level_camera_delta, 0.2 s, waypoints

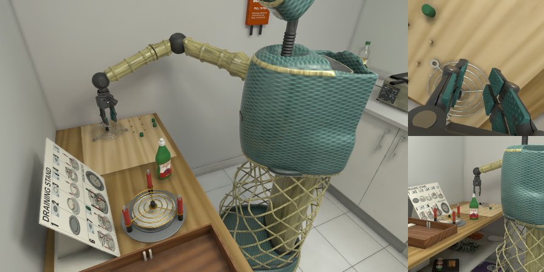R -526 698 1227, 1 100 0, -69 0 -73, 37. Base. Camera 845, 1 55 84, 100 -2 0

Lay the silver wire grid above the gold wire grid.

R450520570501506501500 B500500499
